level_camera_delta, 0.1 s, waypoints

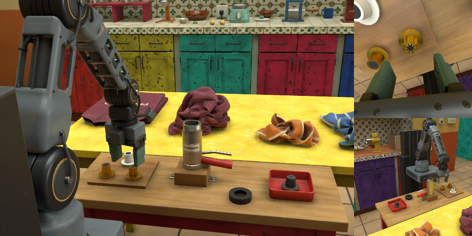R -150 481 976, 1 100 1, 88 0 -47, 63. Base. Camera 564, -1 35 93, 100 3 0

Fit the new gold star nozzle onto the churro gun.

R502503503500500500500 B500500500
